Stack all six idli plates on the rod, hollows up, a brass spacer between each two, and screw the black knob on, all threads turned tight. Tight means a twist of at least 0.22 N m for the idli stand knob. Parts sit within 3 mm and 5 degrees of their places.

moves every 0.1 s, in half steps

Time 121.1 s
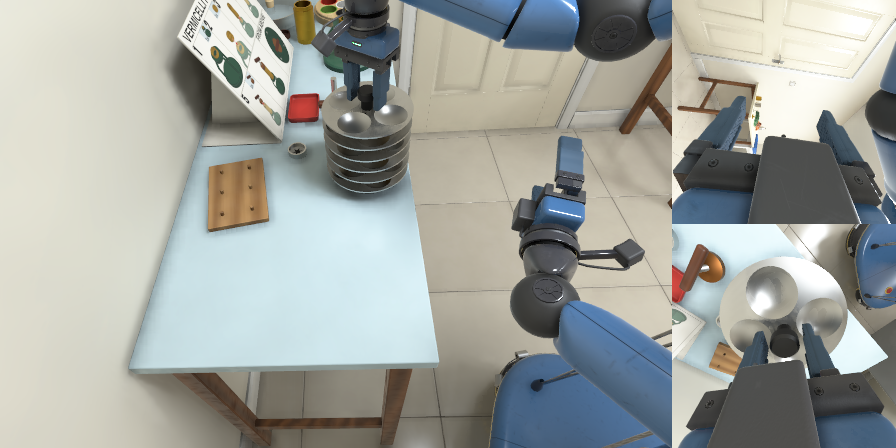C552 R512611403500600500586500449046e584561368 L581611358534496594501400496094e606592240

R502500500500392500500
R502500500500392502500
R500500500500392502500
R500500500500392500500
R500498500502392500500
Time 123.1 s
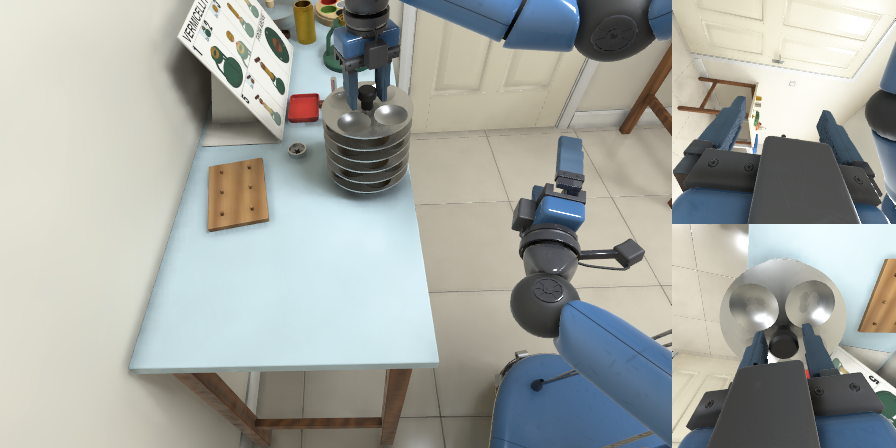C552 R512611403500600500412500453046e584561368 L581611358534496594501400496094e606592240

R500498500500400500500
R500498500500438500500
hold
hold
R500500500500500502460
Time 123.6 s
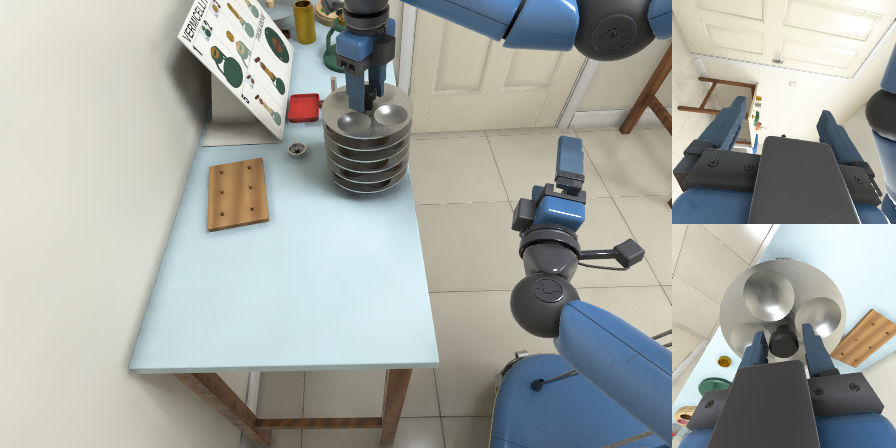C552 R512611403500600500436500423046e584561368 L581611358534496594501400496094e606592240

R500500500500500502460
R502500500500500500460
hold
hold
R500500500500500500466
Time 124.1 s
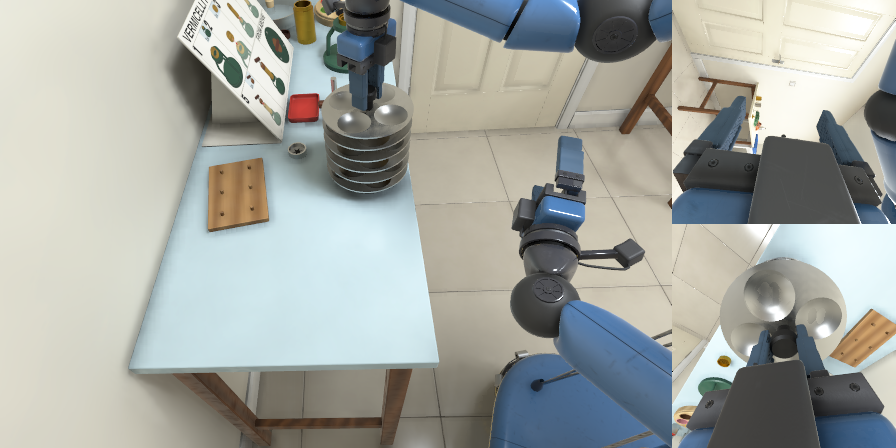C552 R513611403500600500436500423032e584561368 L581611358534496594501400496094e606592240

hold
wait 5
R500500498500546500500
R500500498500592500500
R500500498500606500500
R500500500500608500500
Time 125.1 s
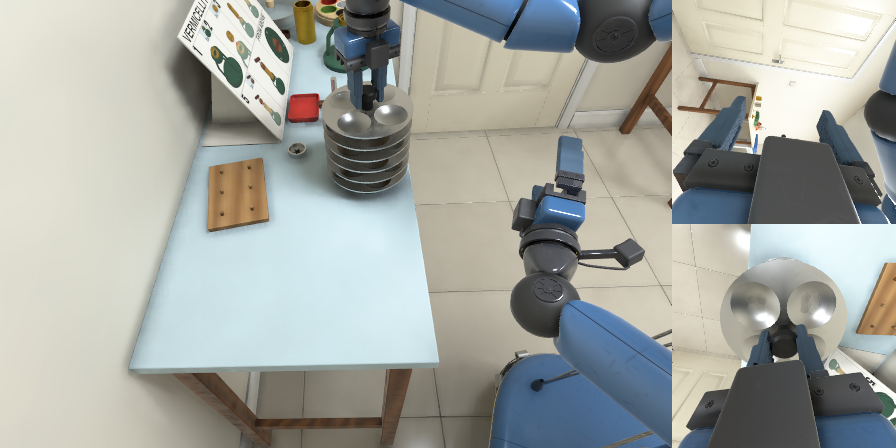C552 R513611403500600500409500459032e584561367 L581611358534496594501400496094e606592240

R500500500500610500500
R500500498498608500500
R500500498498608500500
R500500498498608500500
R500500498498608500500
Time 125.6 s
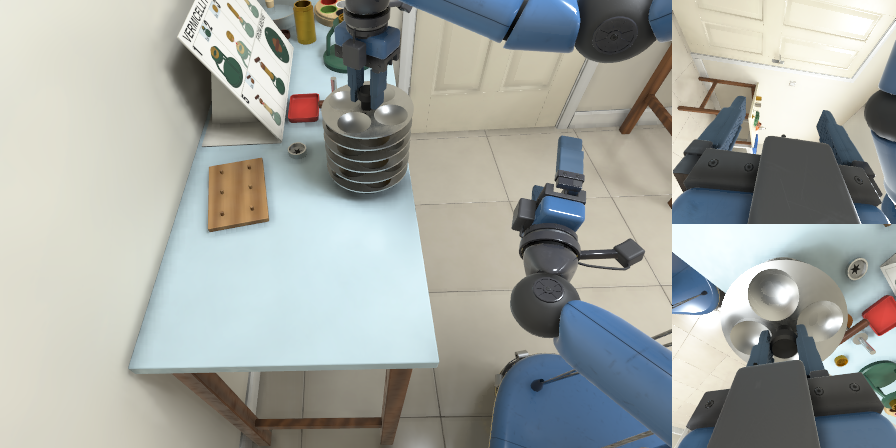C552 R513611403500600500425500566032e584561367 L581611358534496594501400496094e606592240

R500500498498608500500
R500500498498608500500
R500500498498608500500
R500500498498608500500
R500500498498608500500
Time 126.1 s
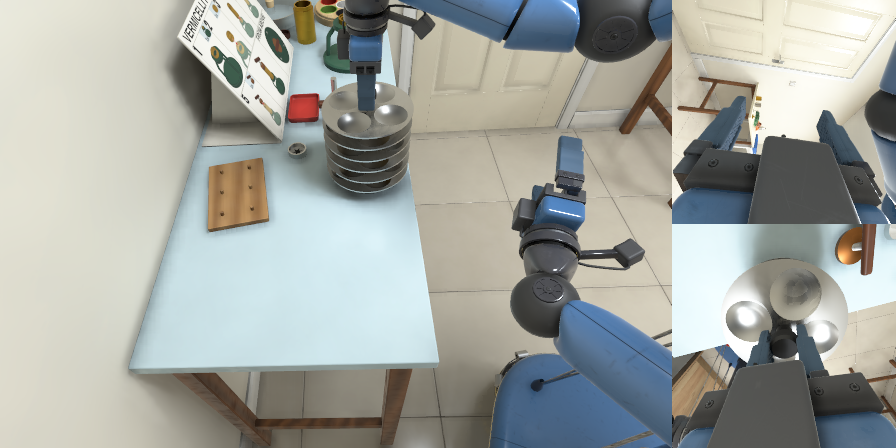C552 R513611403500600500519500598032e584561367 L581611358534496594501400496094e606592240

R500500498498610500500
R500500498498610500500
R500500498500608502500
R500500498500608502500
R500500500498608500500
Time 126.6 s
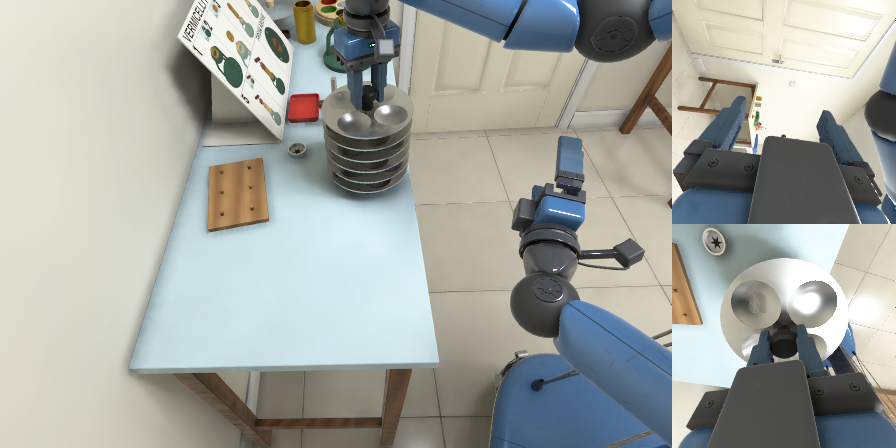C552 R513611403500600500595500533032e584561367 L581611358534496594501400496094e606592240

R500500500500608500500
R500500498500608502500
R500500498500608502500
R500500498500608500500
R500500500500608500500
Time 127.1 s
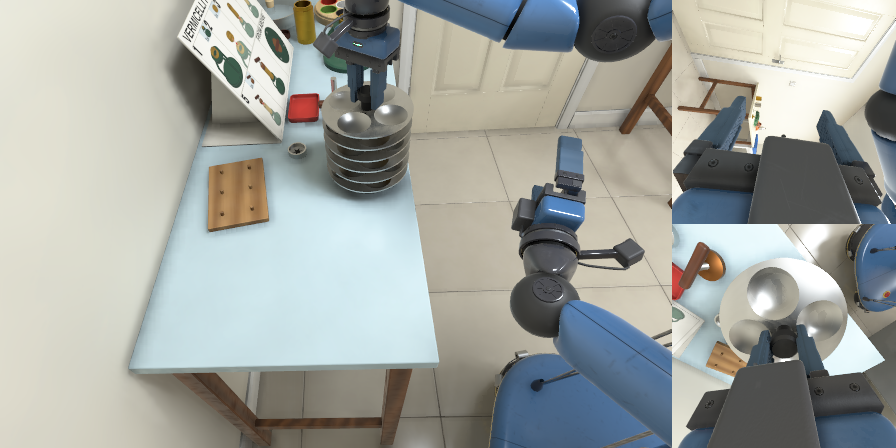C552 R513611403500600500576500435032e584561368 L581611358534496594501400496094e606592240

R500500500500608500500
R500500500500608500500
R500500498500608500500
R500500498500600500500
R500500498500562500500
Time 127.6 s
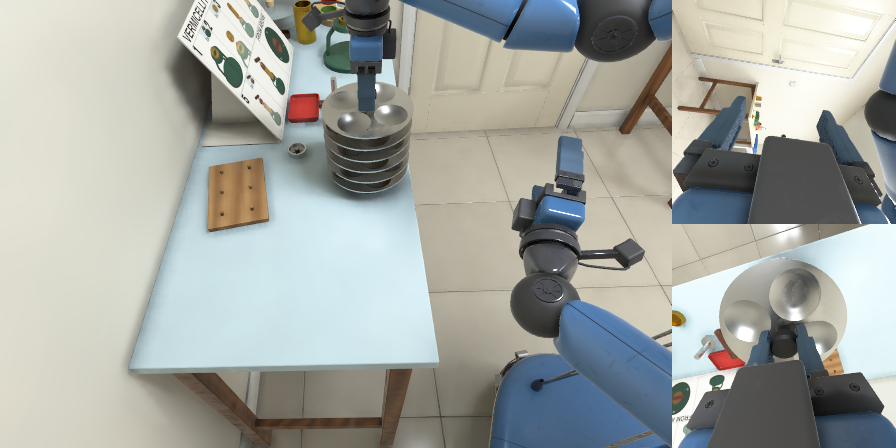C552 R513611403500600500485500401032e584561368 L581611358534496594501400496094e606592240

R500500500500522500500
hold
hold
R500500498500500500514
hold
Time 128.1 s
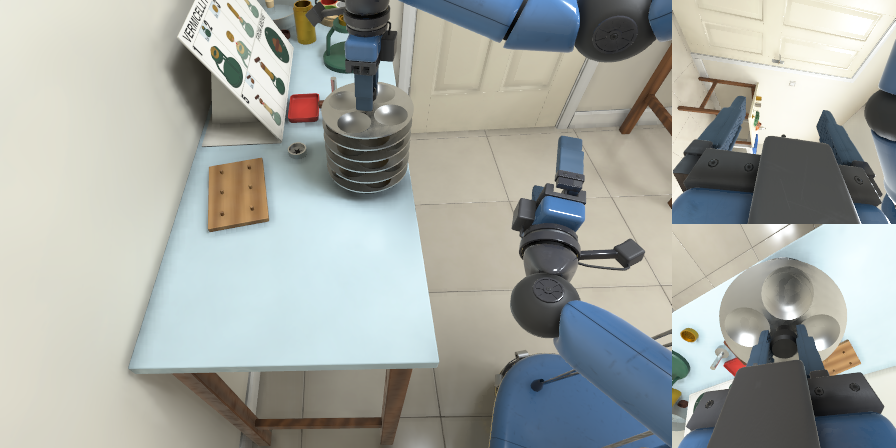C552 R513611403500600500475500403032e584561368 L581611358534496594501400496094e606592240

hold
hold
R500500500
hold
R500498502500492500500
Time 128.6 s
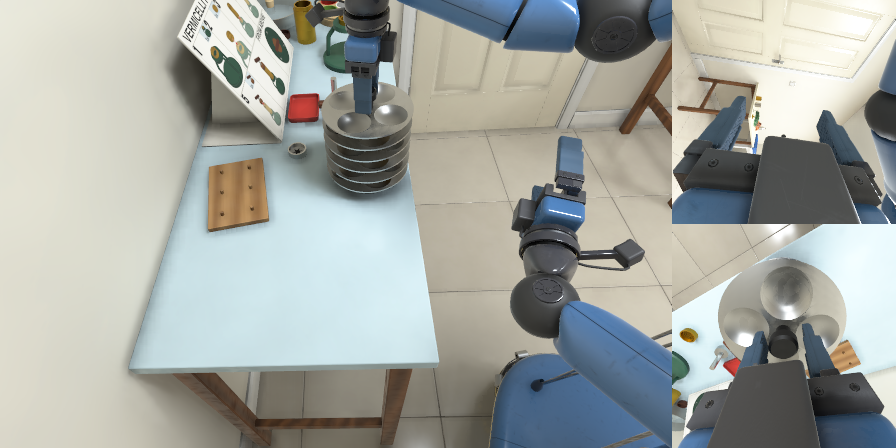C552 R512611403500600500476500403046e584561368 L581611358534496594501400496094e606592240

R500498500500454500500
R500500500500412500500
R500500500500394500500
R500498500500392500500
R502498500500392500500
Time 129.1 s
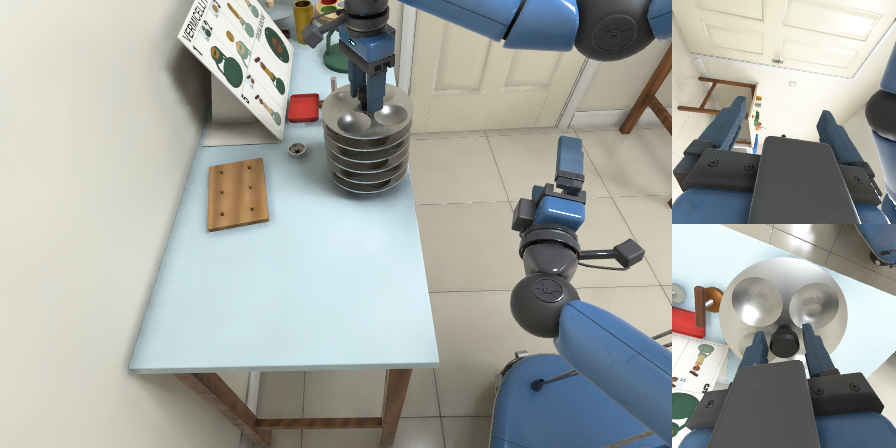C552 R512611403500600500558500419046e584561368 L581611358534496594501400496094e606592240

R502500500500392502500
R500500500500392502500
R500500500500392500500
R500498500500390500500
R500498500500390500500
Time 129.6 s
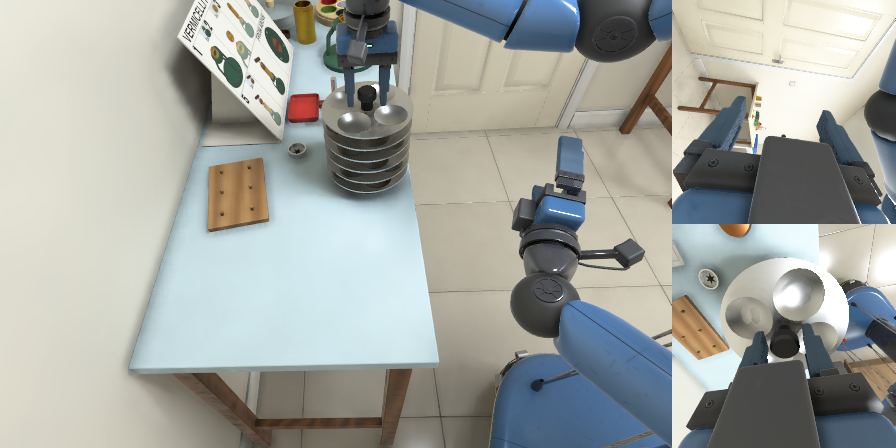C552 R512611403500600500599501510046e584561368 L581611358534496594501400496094e606592240

R500500500500392500500
R500500500500392500500
R500500500500392500500
R502500500502392500500
R502498498502392500500
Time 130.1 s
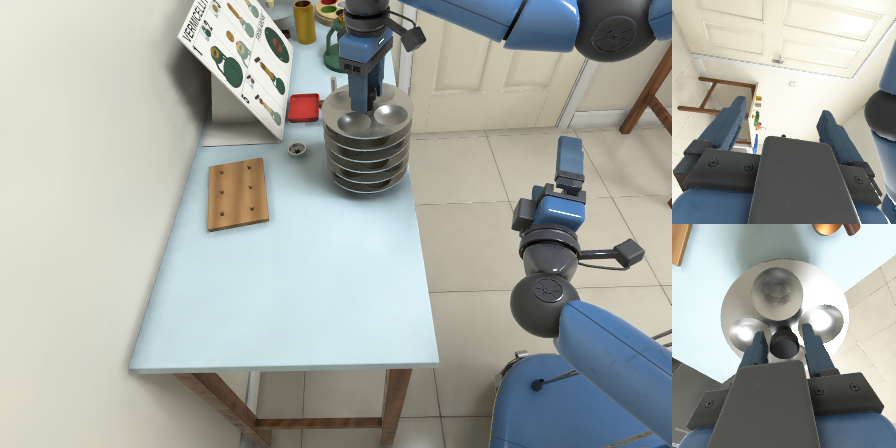C552 R513611403500600500541500591046e584561368 L581611358534496594501400496094e606592240

R500498498500392500500
R500500500500392500500
R500500500500392500500
R500500500500390500500
R500498500500390500500
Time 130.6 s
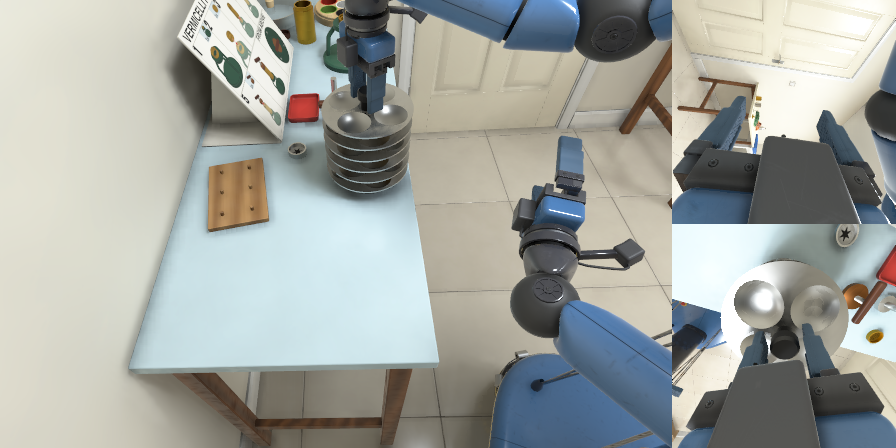C552 R512611403500600500442500581046e584561367 L581611358534496594501400496094e606592240

R500498500500392500500
R500500500500392500500
R502500500500392500500
R502500500500392502500
R500500500500392502500
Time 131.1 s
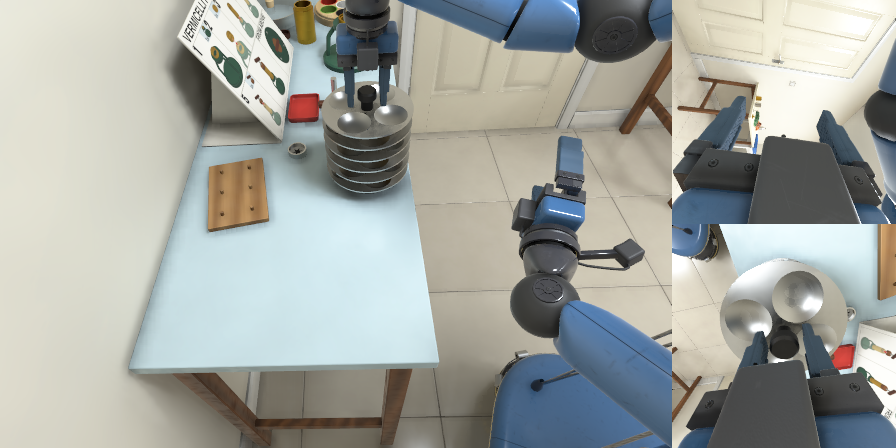C552 R513611403500600500400500490046e584561368 L581611358534496594501400496094e606592240

R500498500500392500500
R500498500500392500500
R500500500500398500500
R500500500500438500500
R500498500500480500500
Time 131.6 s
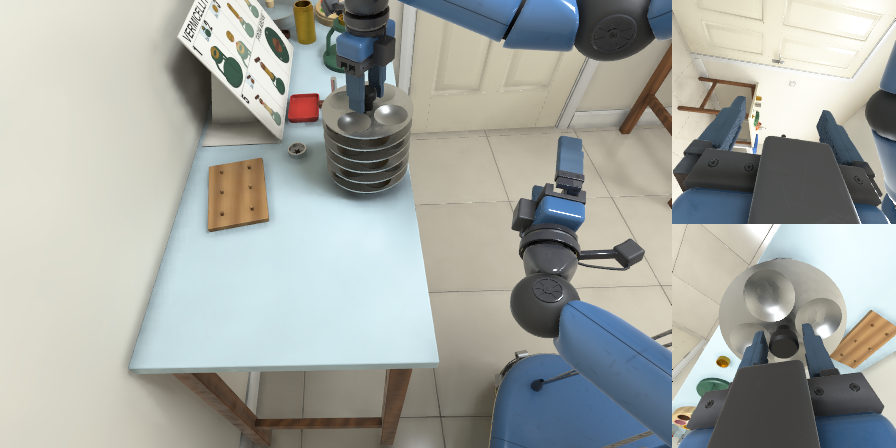C552 R512611403500600499437500423046e584561368 L581611358534496594501400496094e606592240

hold
R502500500500500500460
R500500500500500500460
R500500500500500500460
R500498500500500502460
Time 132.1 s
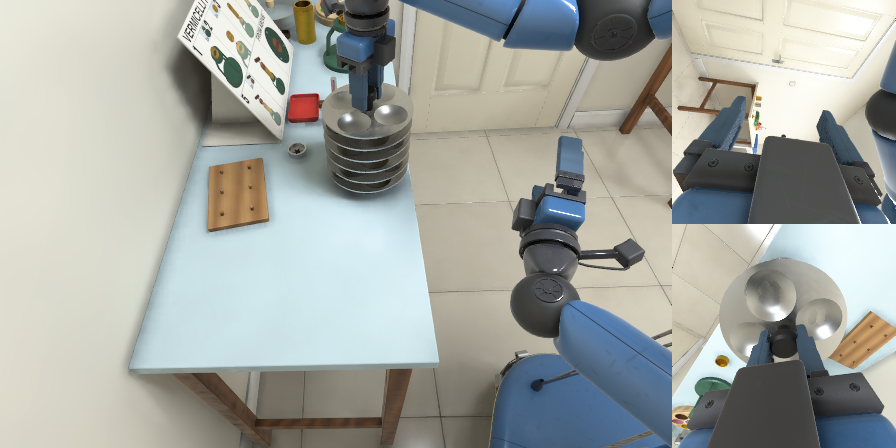C552 R513611403500600499438500422032e584560368 L581611358534496594501400496094e606592240

hold
hold
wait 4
R500500498500544500500
R500500498500588500500
R500500498500600500500
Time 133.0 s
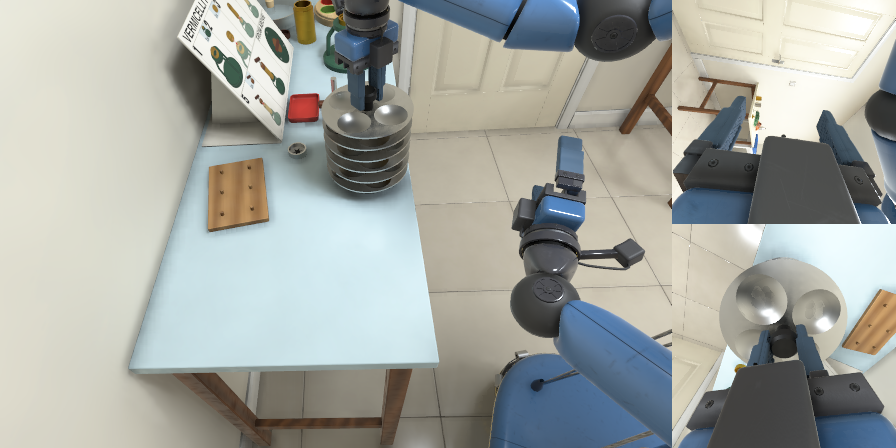C552 R513611403500600500416500447032e584561368 L581611358534496594501400496094e606592240

R500500498500602500500
R500502498500602500500
R500502498500602500500
R500502498500602500500
R500502498500602500500
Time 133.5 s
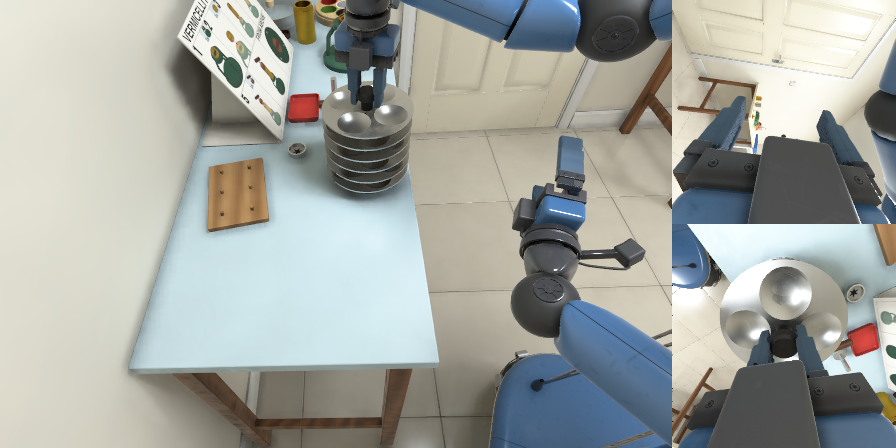C552 R513611403500600500409500540032e584561368 L581611358534496594501400496094e606592240

R500502498500602500500
R500502498500602500500
R498502498500602500500
R498504498498602500500
R498504498498602500500
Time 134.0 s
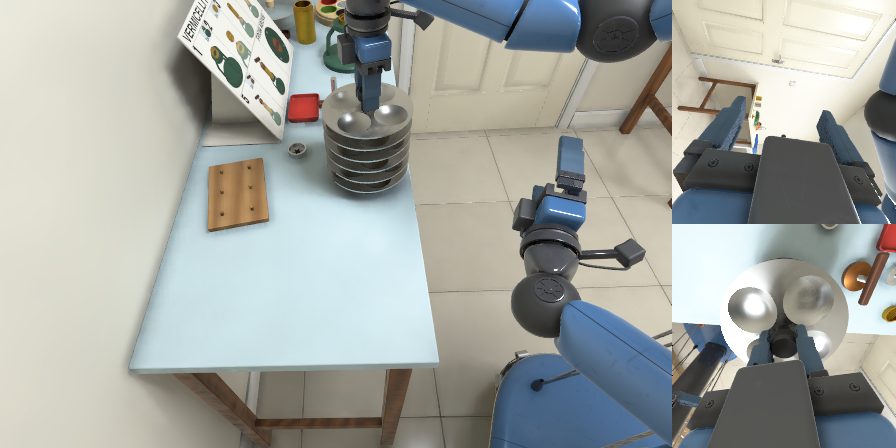C552 R513611403500600500483500599032e584561368 L581611358534496594501400496094e606592240

R498504498498602500500
R498504498498602500500
R498504498498602500500
R498504500498602500500
R498506500498602500500
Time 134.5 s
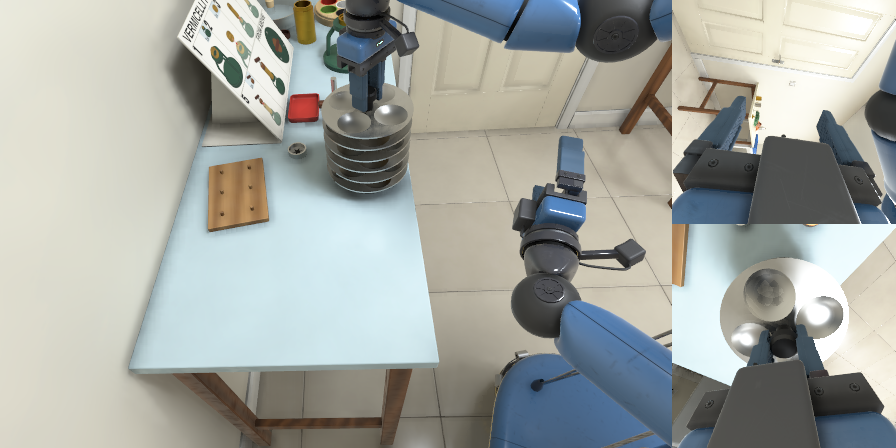C552 R513611403500600500572500569032e584561367 L581611358534496594501400496094e606592240

R498506500498602500500
R498506500498602500500
R498506500498602500500
R498506500500602502500
R500506500500602502500
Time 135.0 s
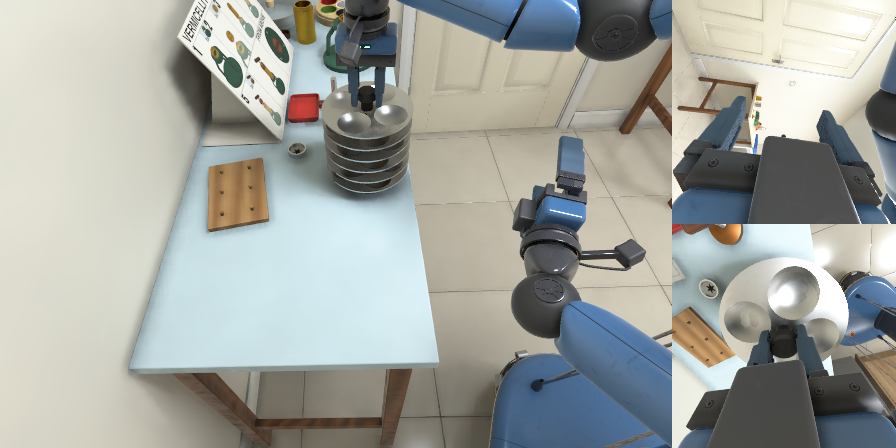C552 R513611403500600500598500478032e584561368 L581611358534496594501400496094e606592240

R500508500500604502500
R500508500500604500500
R500508500500602500500
R500508500500602502500
R500508500500596500500
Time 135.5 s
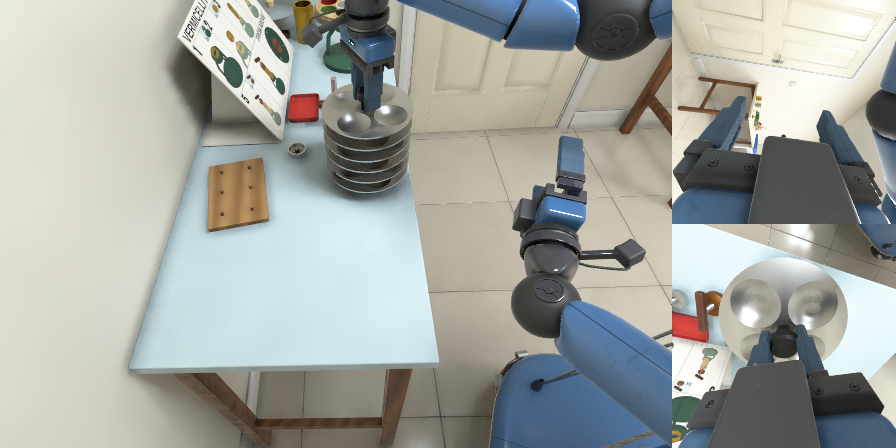C552 R512611403500600500545500411032e584561368 L581611358534496594501400496094e606592240

R500508500500560500500
hold
hold
hold
R500508500500532500500
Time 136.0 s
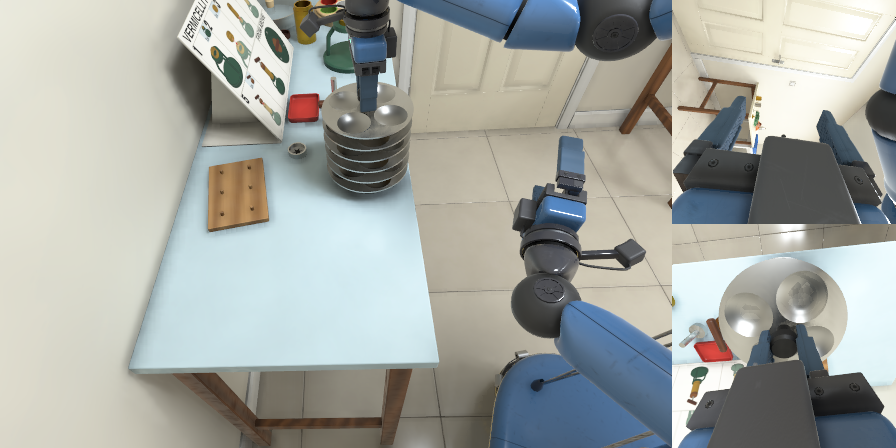C552 R512611403500600500510500401032e584561368 L581611358534496594501400496094e606592240

R500508500500558500500
R502508500500542500500
hold
hold
hold
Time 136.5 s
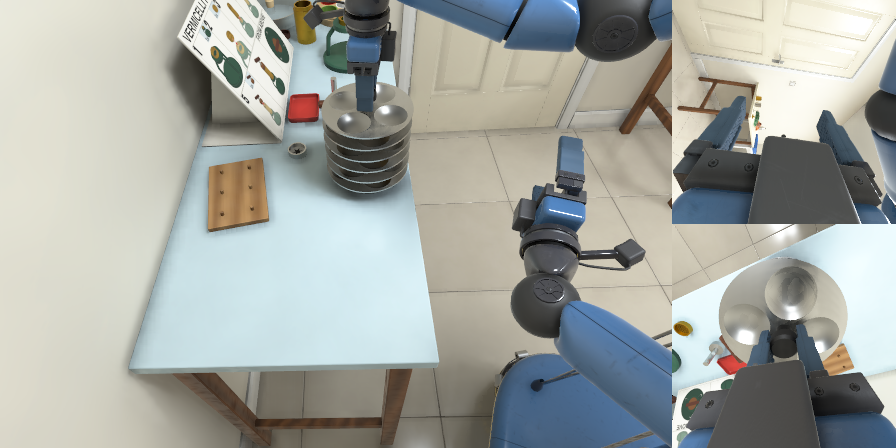C552 R512611403500600500483500402032e584561368 L581611358534496594501400496094e606592240

R500508498500502500514
hold
R500508500500500500500
hold
hold
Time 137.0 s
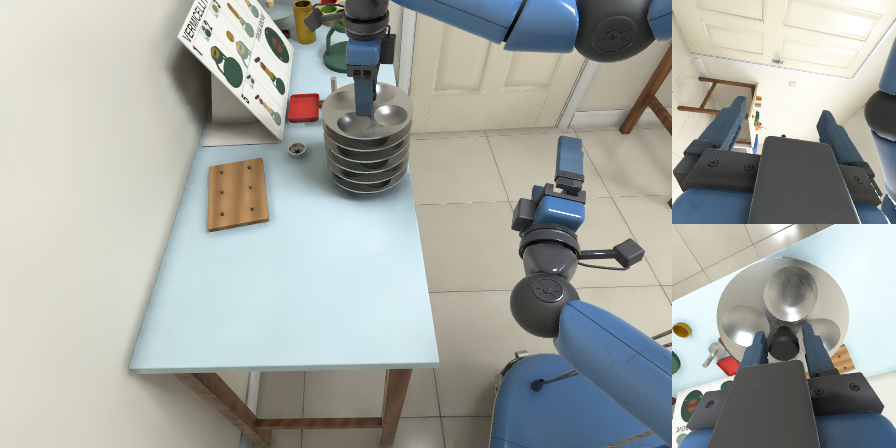C552 R512613403500600500482500402046e584561368 L581611358534496594501400496094e606592240

hold
R502498500500480500500
R502498500500444500500
R502500500500420500500
R500500500500414500500
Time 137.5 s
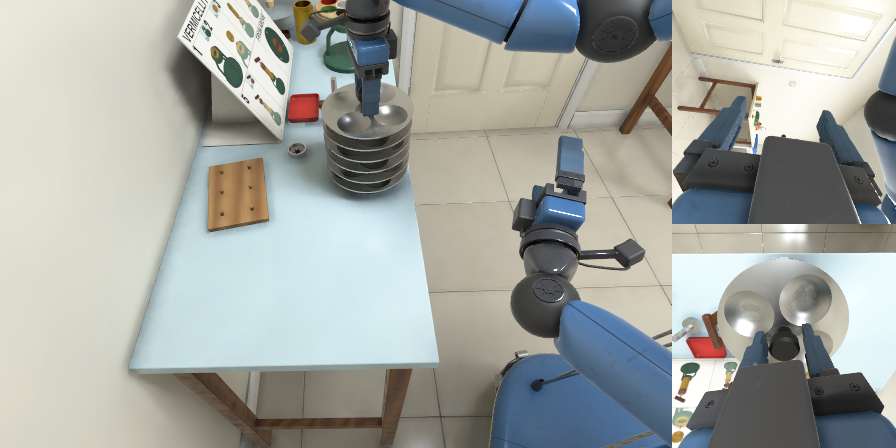C552 R513613403500600500527500404046e584561368 L581611358534496594501400496094e606592240

R500500500500414500500
R500500498500414500500
R500500498500414500500
R500498500500414500500
R500498500500412500500
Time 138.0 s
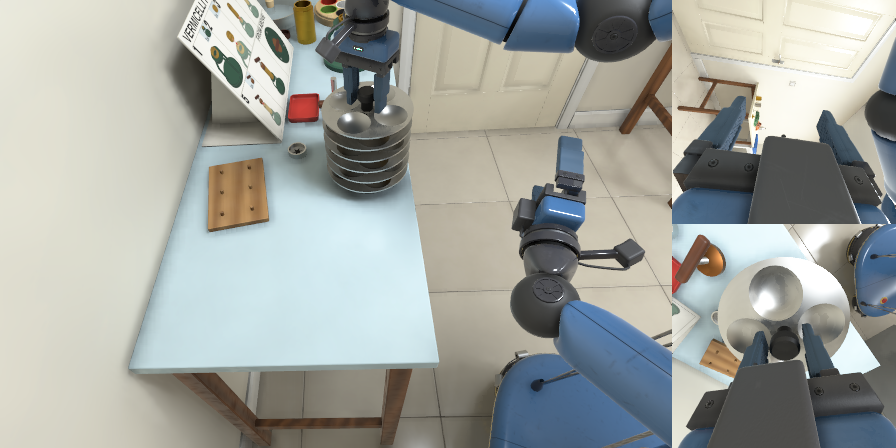C552 R512612403500600500589500455046e584561367 L581611358534496594501400496094e606592240

R502500500500412500500
R502500500500434500500
R500500500500470500500
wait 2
R500500500500500500460
R500500500500500500460
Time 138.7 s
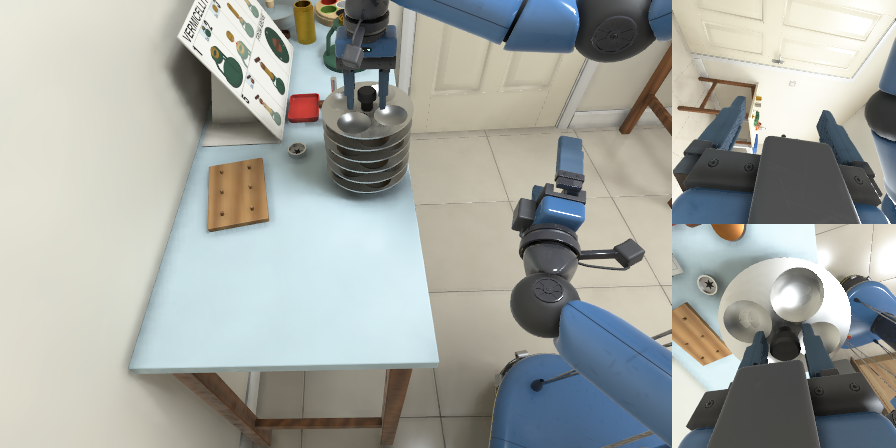C552 R512613403500600500600500493046e584561368 L581611358534496594501400496094e606592240

R502498500500500500460
hold
R500500500500500500460
R500500500500500500467
hold
hold
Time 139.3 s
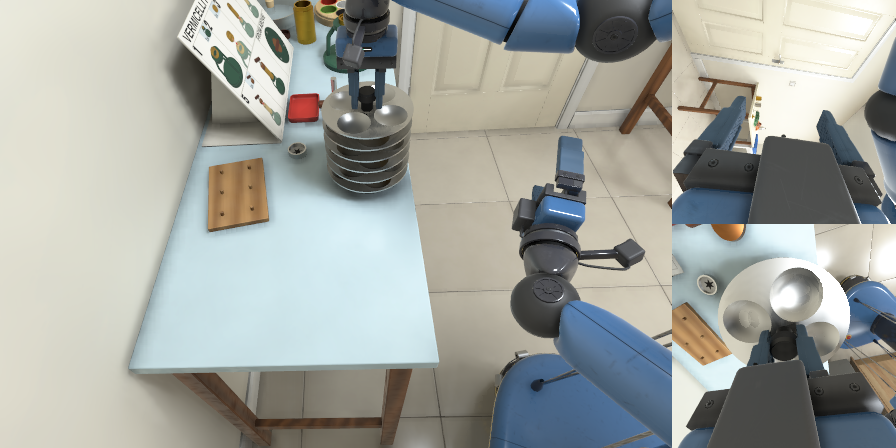C552 R513612403500600500600500493032e584561367 L581611358534496594501400496094e606592240

hold
hold
hold
R500504500
R500510500
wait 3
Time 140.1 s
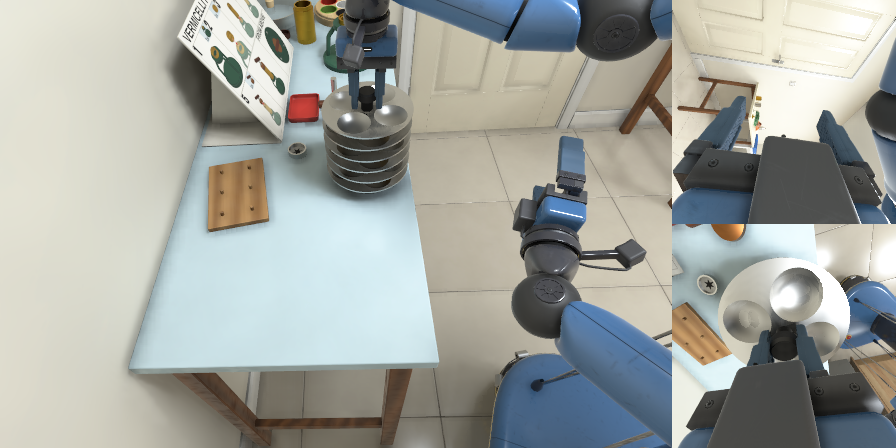C552 R513612403500600500600500493032e584561368 L581611358534496594501400496094e606592240

R500510500500532500500
R500510500500558500500
R500510500500542500500
R500510500500516500500
hold
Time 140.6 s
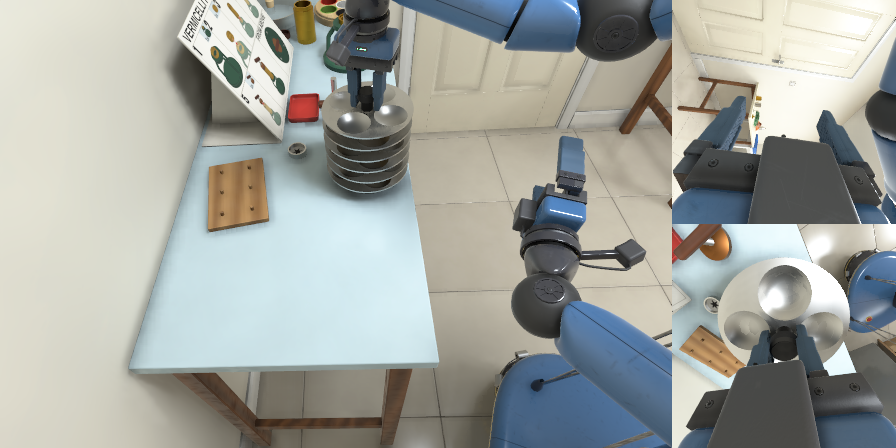C552 R513612403500600500594500466032e584561368 L581611358534496594501400496094e606592240

hold
R500510500500534500500
R500510500500560500500
R500510500500542500500
R500510500500516500500
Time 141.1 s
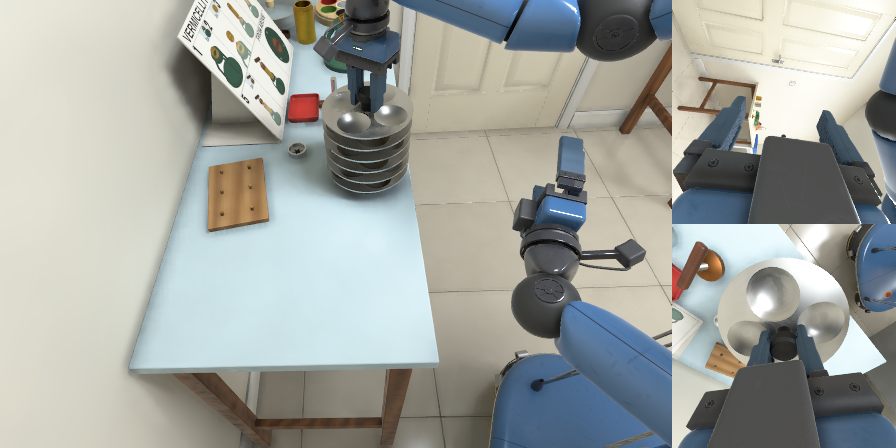C552 R513612403500600500582500442032e584561368 L581611358534496594501400496094e606592240

hold
hold
R500506500500502500514
R500504500
R500502500
R500500500
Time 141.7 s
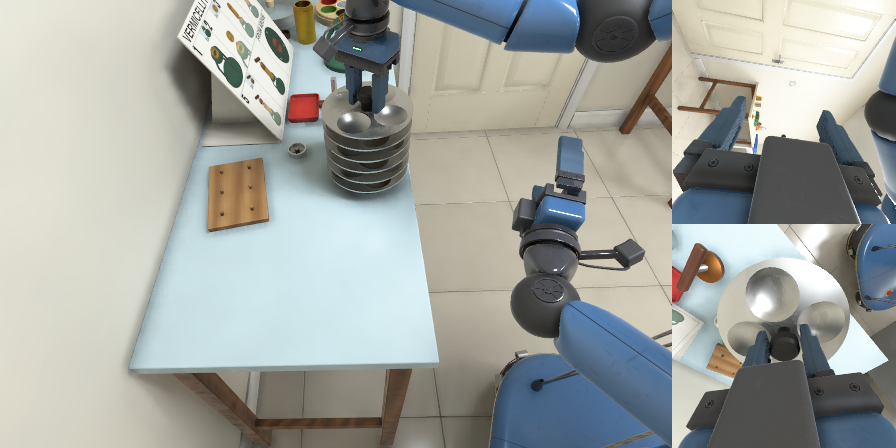C552 R513613403500600500581500442046e584561367 L581611358534496594501400496094e606592240

R500486500
R502472500
R502458500
R502450498500500502540
R509448494506500515540
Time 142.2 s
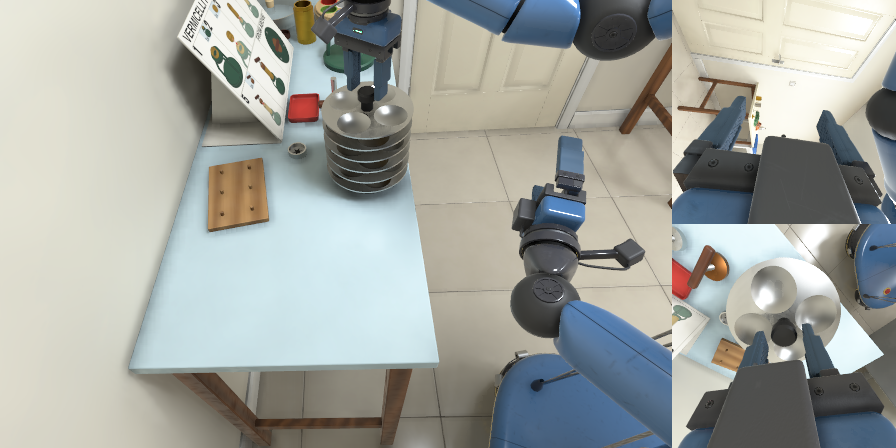C552 R513604403499600500581501441046e583560368 L581611358534496594501400496094e606592240

R522452488514500526540
R545462477515502528540
R561472466515500528540
R573480462515500530531
R579484459517500530500
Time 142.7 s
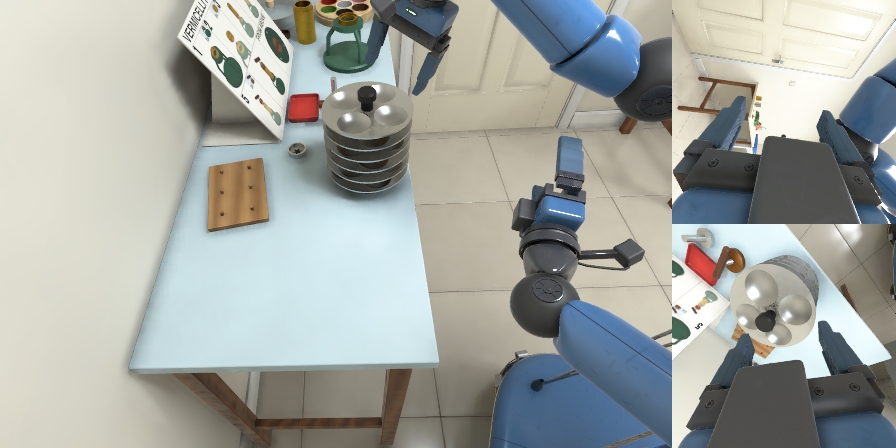C552 R526594396472595513576530443091e604579358 L581611358534496594501400496094e606592240

R565488465514500526500
R543492477509500521500
R520498489506500511500
R506502497
hold
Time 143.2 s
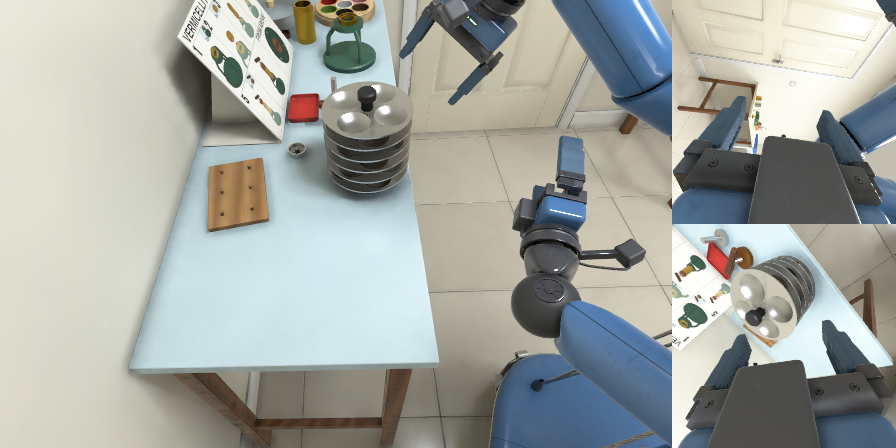C552 R536592391457588521570547446094e619587350 L581611358534496594501400496094e606592240

hold
hold
hold
hold
R502500500
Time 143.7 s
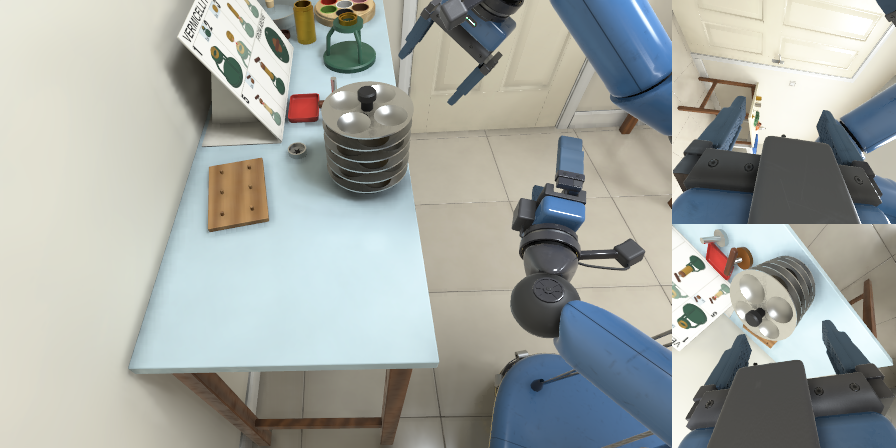C552 R536593391458588521570546446094e619587350 L581611358534496594501400496094e606592240

hold
hold
hold
hold
hold
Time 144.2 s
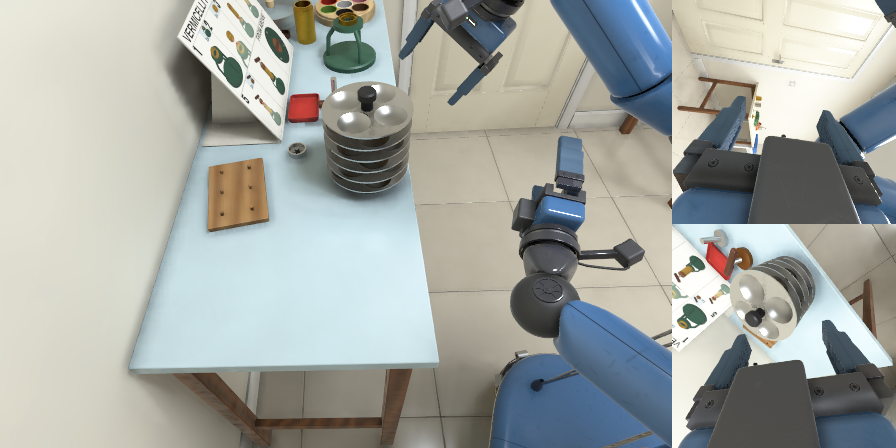C552 R536593391458588521570546446094e619587350 L581611358534496594501400496094e606592240

hold
hold
hold
hold
hold
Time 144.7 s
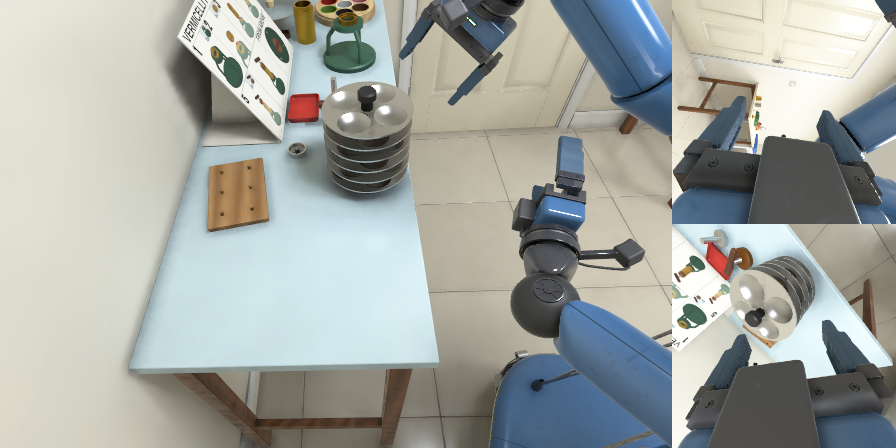C552 R536593391458588521570546446094e619587350 L581611358534496594501400496094e606592240

done
